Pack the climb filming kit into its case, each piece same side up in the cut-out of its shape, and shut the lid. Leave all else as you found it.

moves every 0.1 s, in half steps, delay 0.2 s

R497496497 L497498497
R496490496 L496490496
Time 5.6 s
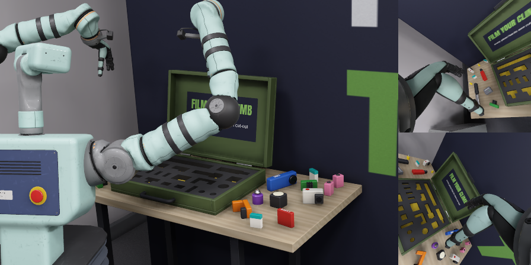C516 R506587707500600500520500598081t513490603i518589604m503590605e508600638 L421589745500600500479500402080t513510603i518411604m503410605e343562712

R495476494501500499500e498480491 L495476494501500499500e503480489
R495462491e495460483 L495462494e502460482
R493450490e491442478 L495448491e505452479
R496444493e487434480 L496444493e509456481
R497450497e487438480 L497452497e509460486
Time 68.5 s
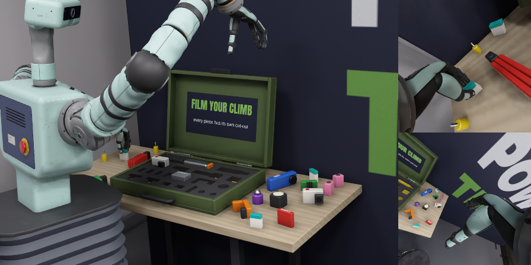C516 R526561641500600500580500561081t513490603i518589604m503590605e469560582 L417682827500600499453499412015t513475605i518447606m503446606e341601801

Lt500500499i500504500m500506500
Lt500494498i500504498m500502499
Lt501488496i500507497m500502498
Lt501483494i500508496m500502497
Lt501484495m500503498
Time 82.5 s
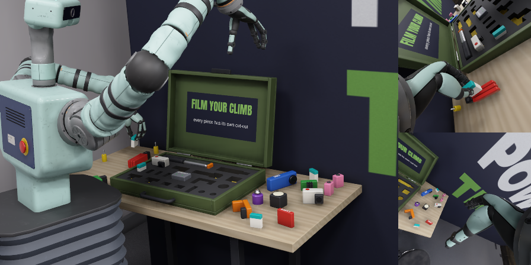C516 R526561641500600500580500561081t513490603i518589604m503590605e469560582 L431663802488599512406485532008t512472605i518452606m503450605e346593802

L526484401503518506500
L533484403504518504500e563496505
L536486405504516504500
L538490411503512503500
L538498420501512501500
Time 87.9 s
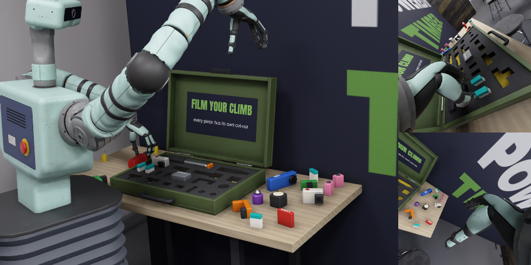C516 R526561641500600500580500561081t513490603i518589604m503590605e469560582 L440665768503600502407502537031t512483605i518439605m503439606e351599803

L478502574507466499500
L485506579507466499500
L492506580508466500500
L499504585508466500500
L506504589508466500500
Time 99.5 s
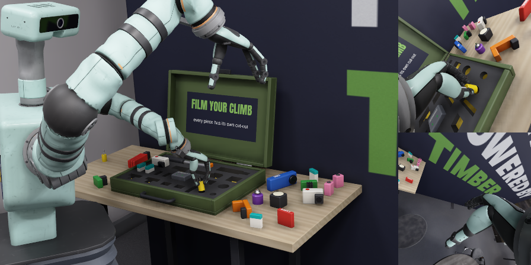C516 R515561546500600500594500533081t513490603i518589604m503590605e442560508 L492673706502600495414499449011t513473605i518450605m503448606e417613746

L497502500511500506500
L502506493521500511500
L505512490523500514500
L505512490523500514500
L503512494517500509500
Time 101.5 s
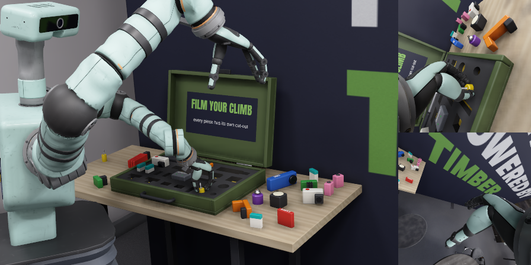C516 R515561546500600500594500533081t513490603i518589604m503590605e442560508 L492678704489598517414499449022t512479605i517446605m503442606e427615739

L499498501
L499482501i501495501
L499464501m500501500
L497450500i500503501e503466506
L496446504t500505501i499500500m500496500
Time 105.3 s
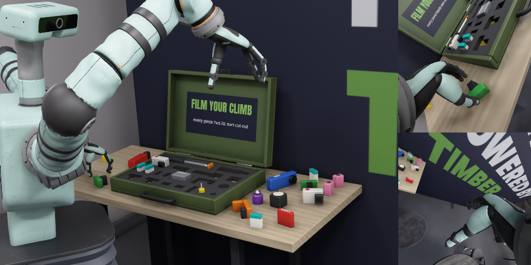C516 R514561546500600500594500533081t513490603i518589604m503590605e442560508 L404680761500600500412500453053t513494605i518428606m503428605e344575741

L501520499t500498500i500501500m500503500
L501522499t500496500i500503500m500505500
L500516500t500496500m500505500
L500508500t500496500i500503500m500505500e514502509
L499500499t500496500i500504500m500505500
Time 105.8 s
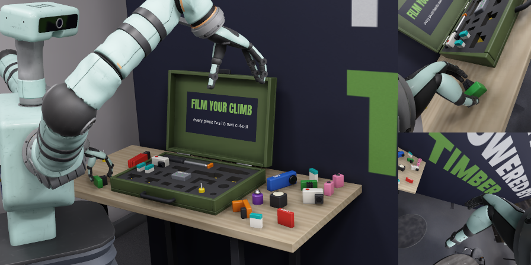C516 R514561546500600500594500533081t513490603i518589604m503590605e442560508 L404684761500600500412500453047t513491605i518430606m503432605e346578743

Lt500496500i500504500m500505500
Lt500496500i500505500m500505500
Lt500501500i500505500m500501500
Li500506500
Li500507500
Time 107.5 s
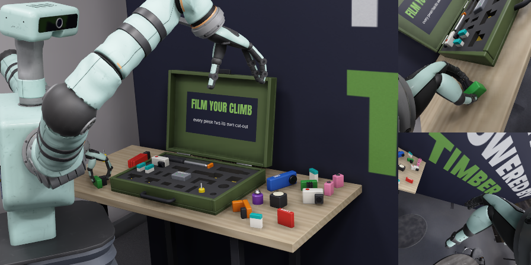C516 R514561546500600500594500533081t513490603i518589604m503590605e442560508 L404685760500600500412500453035t513487604i517440605m504439605e347578744

L503458497500510500500
L506450495501520499500
L509452495503528497500
L512458495503534497500
L512464495500536497500
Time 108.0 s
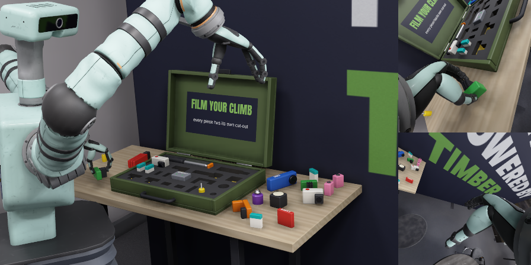C516 R514561546500600500594500533081t513490603i518589604m503590605e442560508 L406675760501600501406501466035t513487604i517440605m504439605e343572739

L512470495500536497500
L513472494502536496500
L512472495502536496500
L512480495500536497500
L513490494500536497500
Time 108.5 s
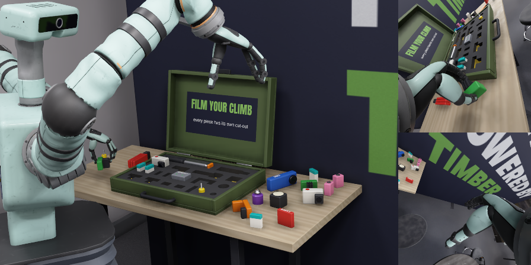C516 R514561546500600500594500533081t513490603i518589604m503590605e442560508 L410666758504600502400504500035t513487604i517440605m504439605e338573736

L513494494500536497500e502522511
L512496495500536497500
L512496495499536496500
L512496495499534496500
L512496495500534497500
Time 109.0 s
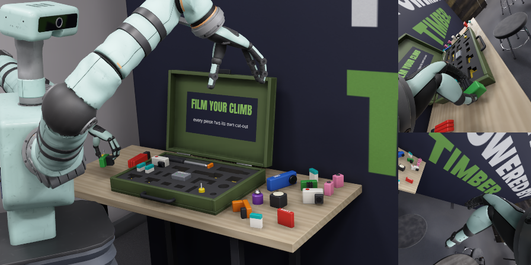C516 R514561546500600500594500533081t513490603i518589604m503590605e442560508 L413665757507600500405507532035t513487604i517440605m504439605e339577738

L513496494500536497500
L514496495500536497500
L512496495500536497500
L512496495499536496500
L512496495497536497500
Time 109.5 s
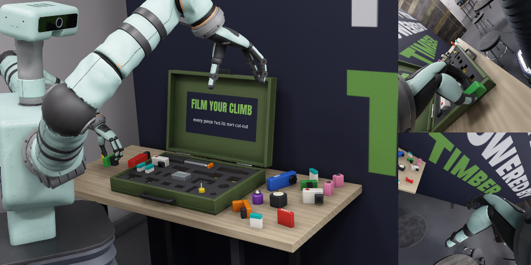C516 R515561546500600500594500533081t513490603i518589604m503590605e442560508 L417665755510599497424510565035t513487604i517440605m504439605e349579745

L512496495499536499500t502482497i500512497m499507498
L513496494500534497500
L513496494497534497500
L512496495497536497500
L512496495499536499500
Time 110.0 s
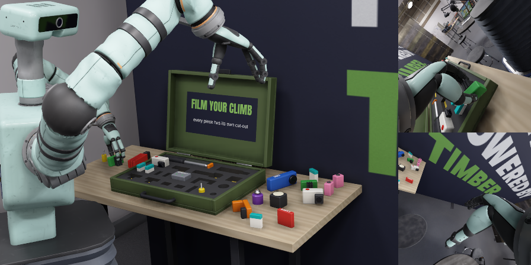C516 R515561546500600499594500533081t513490603i518589604m503590605e442560508 L421665754511599491451513586035t514487604i518440605m503440605e360579750

L512496495499536499500
L510496493497536497500
L512496492497536497500
L513496494499536499500
L514496495497536500500
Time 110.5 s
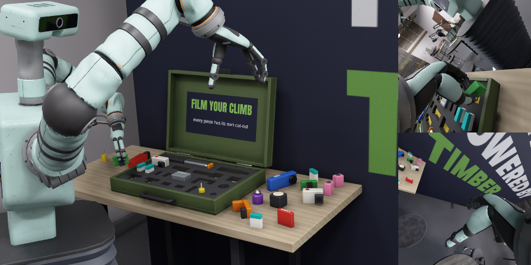C516 R515561546500600499594500533081t513490603i518589604m503590605e442560508 L425664752509598485485516597035t514487604i518440605m502440605e372580753

L513496494497536500500
L513496494497536500500
L513496496497536500500
L512496495497536500500
L513496494497534500500
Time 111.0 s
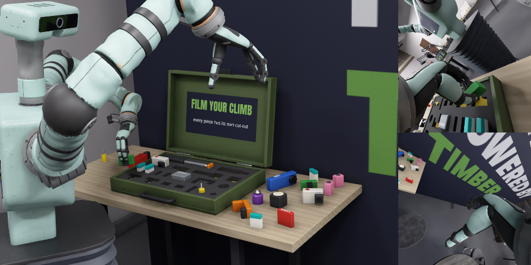C516 R515561546500600499594500533081t513490603i518589604m503590605e442560508 L429664751503598480519519596035t514487604i518440605m502440605e385582754

L513498494497534500500
L513504494497536500500t500482497m501506499
L513508494497534500500
L509516495497528500500
L504524496499520499500
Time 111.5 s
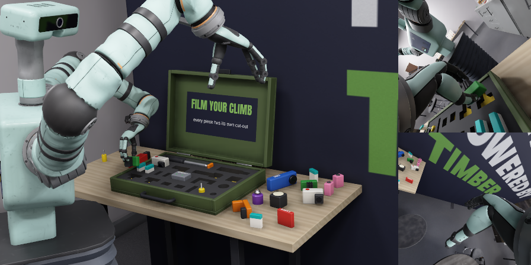C516 R515561546500600500594500533081t513490603i518589604m503590605e442560508 L433665750496597477550522584035t513487604i518440605m503440605e397585753

L501522499500510500500
L499516499
L497508500
hold
hold
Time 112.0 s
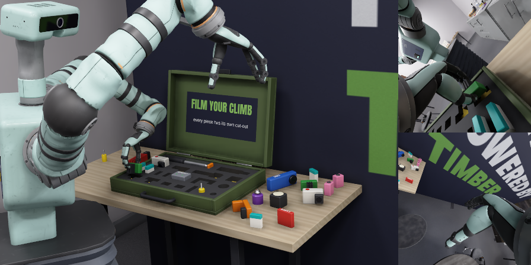C516 R515561546500600500594500533081t513490603i518589604m503590605e442560508 L434671749494597476558523578035t513487604i518440605m503439606e402588753

hold
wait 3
L499500499499500496500
L497502497
L496502498497500497500
L497504500499500499500
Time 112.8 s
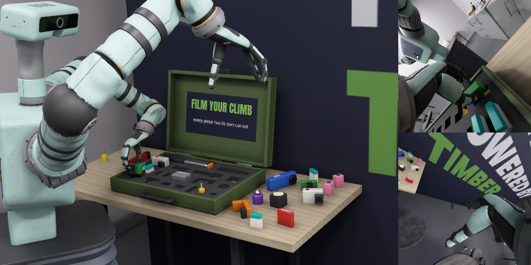C516 R515561546500600500594500533081t513490603i518589604m503590605e442560508 L434671749495597476558522578035t513487604i518440605m503439606e401588753

L497502500
L497500500503500503500
L499500499505502509500
L503500497509502513500
L507498499508502509500
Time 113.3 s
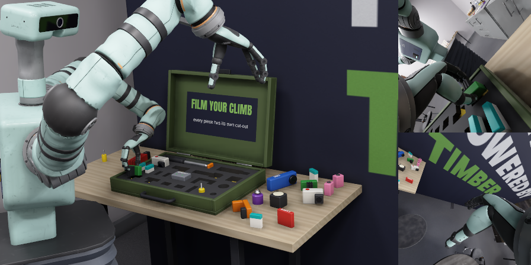C516 R515561546500600500594500533081t513490603i518589604m503590605e442560508 L433673749493597477558523578035t513487604i518440605m503439606e403589753

L507498502504500502500
L499504499513500491500
L490510492525500483500
L489512491524500481500
L492512491519500485500
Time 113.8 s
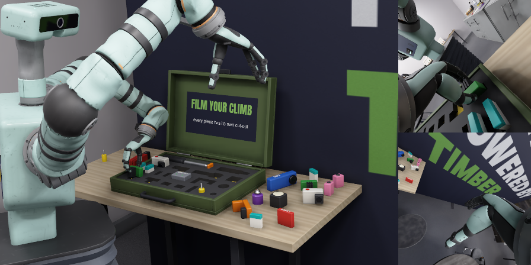C516 R515561546500600500594500533081t513490603i518589604m503590605e442560508 L434674749495599490559511580035t513487605i518439605m503439606e400587753

L496512493510500491500
L497510497
L497504500500500500500
hold
hold
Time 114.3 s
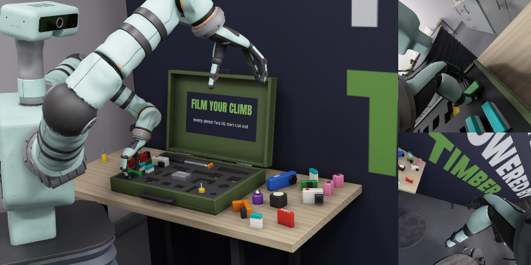C516 R515561546500600499594500533081t513490603i518589604m503590605e442560508 L433678748502600499559500581035t513487605i518439605m503439606e396586754

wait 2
Lt501491499i500506499m500504499
Lt499500500i500501500m500501500
L499498499t500501500i500499500m500499500
Lt500501500i500498500m500498500
Lt500501500i500497500m500497500
Lt500502500i500497500m500497500
Lt500504500i500494500m500492500
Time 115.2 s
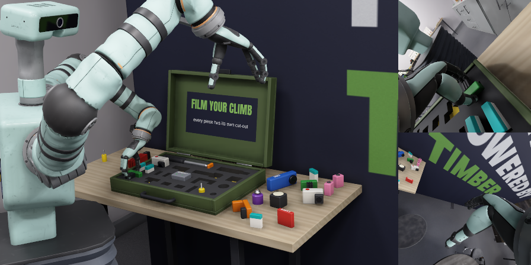C516 R515561546500600500594500533081t513490603i518589604m503590605e442560508 L433678748502600499559500581039t513489605i518438606m503438606e396586754

Lt500501500m500494500
hold
hold
L499484499t500499500
L499460499
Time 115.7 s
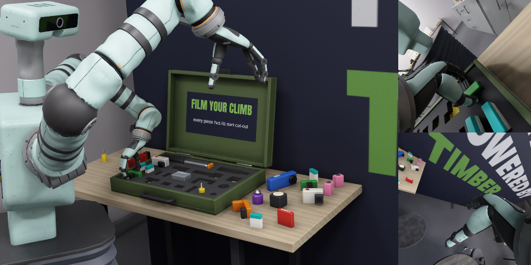C516 R515561546500600500594500533081t513490603i518589604m503590605e442560508 L433678748502600499559500581047t513491605i518431606m503431606e396586754

L495448507500504500500t500494500i500505500m500505500
L489452521500512500500t500495500
L483466535500520500500t500495500i500505500m500506500
L476478548500528500500t500499500i500501500m500502500
L472486558501534501500t500495499i500504499m500502499
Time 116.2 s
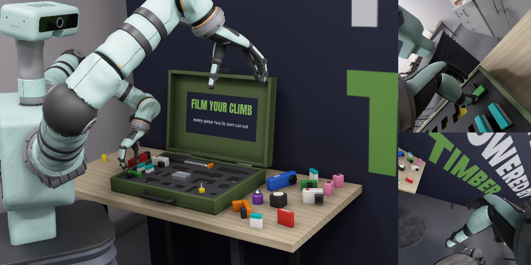C516 R514561546500600500594500533081t513490603i518589604m503590605e442560508 L432668751502600499564500577039t513487605i518435606m503435606e392581753

L472494561501536501500t500498500i500502500m500502500
L472500561501536501500t500497500i500503500m500502500
L470502559501536501500t500491498i500506499m500504499e501508501
L470502559501536501500t499500500i500499500m500501500e494512503
L470502559501536501500t500502500i500498500m500499500e494512503
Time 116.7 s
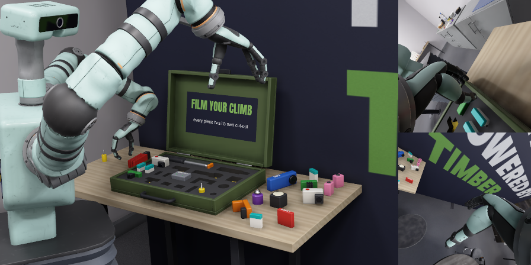C516 R515561546500600500594500533081t513490603i518589604m503590605e442560508 L425666767501600498585500552031t513483605i518439605m503438605e392581753

L470504559501536499500t500504501e497508503
L472504561501536499500
L472502561503536500500
L472502561503536500500e490512504
L470502559503536500500e490510504
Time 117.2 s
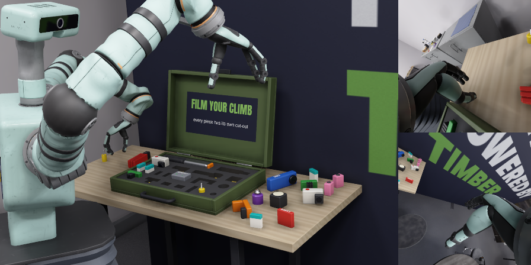C516 R515561546500600500594500533081t513490603i518589604m503590605e442560508 L417667784501600498598500521032t513483605i518439605m503438605e391583754

L470504559503536500500e491508502
L470504559501536499500e494506503
L472502561501536499500e494506503
L473502560503536500500e491508502
L470504559503536500500
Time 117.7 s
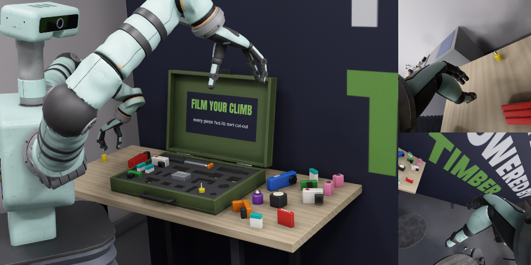C516 R515561546500600500594500533081t513490603i518589604m503590605e442560508 L409669801500600498599500487032t513483605i518438605m503438605e388585754

L470504559501536499500
L473506560501536499500
L473510557501534499500
L475516550503532500500
L481520539503524500500
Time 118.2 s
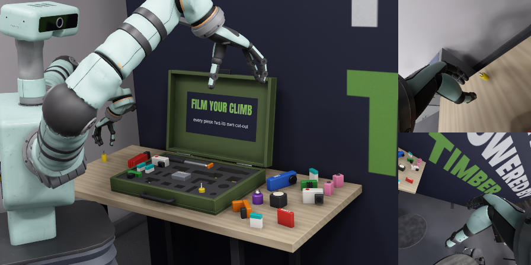C516 R514561546500600500594500533081t513490603i518589604m503590605e442560508 L402670816500600499591500458032t513483605i518438605m503438605e386588755

L489520524501514499500
L494514511501508499500
hold
hold
hold
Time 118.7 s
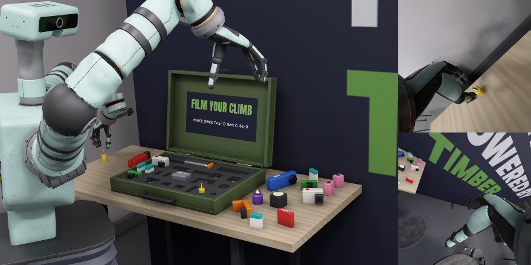C516 R515561546500600499594500533081t513490603i518589604m503590605e442560508 L398676826500600500581500441032t513483605i518438605m503438605e386593756

L499498499
hold
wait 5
L500496497
hold
hold
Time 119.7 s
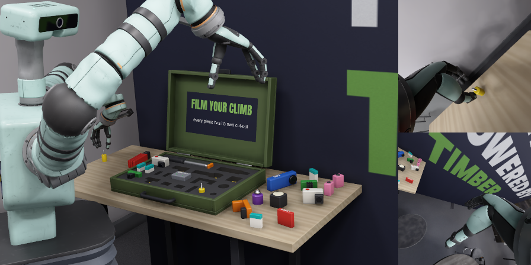C516 R514561546500600499594500533081t513490603i518589604m503590605e442560508 L398676826500600500581500441032t513483605i518438605m503438605e386593756

L499496499
hold
L499498499
L500514500
L501532501t500496500i500502500m500503500
L499538501t500494500i500504500m500505500
L499534501t500494500i500504500m500505500
L499518499t500495500i500504500m500505500
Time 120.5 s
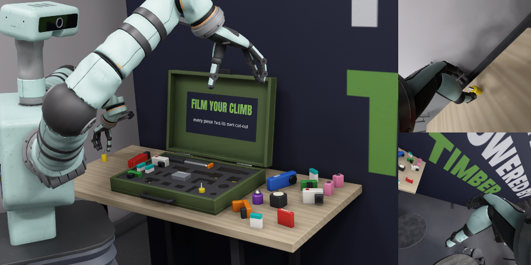C516 R514561546500600500594500533081t513490603i518589604m503590605e442560508 L398681826500600500581500441029t513481605i518439605m503439605e389598756

Lt500496500i500504500m500505500
L497496497t500496500i500504500m500505500
Lt500496500i500504500m500505500
Li500504500m500503500
Lt500500499i500504500m500500499
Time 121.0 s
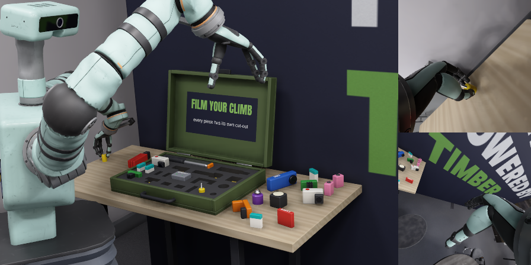C516 R514561546500600500594500533081t513490603i518589604m503590605e442560508 L398685826500600500581500441015t513474605i518446605m503447606e389600756

Li500505500
Lt500495499i500501500m500503499
Lt500490498i500502499m500504499
Lt501489497i499502498
L499494499t500491498i499504498m501504499
